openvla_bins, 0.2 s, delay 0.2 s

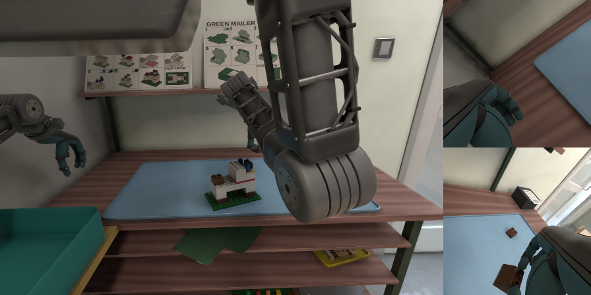R 126 4 717, 3 94 34, 81 -22 54, 16, tips 17 25 107, 17 67 108, 7 45 63, -10 42 56. L -448 61 674, 3 94 33, 2 33 -94, 43, tips 15 -18 124, 24 -76 125, 7 -76 125, -10 -40 66. Base. Camera 399, -3 -94 -34

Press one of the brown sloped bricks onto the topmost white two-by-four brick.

106 133 123 129 142 132 1 128 128 128 128 128 128 128 128 128 128 128 128 128 128 128 128 128 128 114 128 128 128 128 128 128 128 128 128 128 128 128 128 128 128
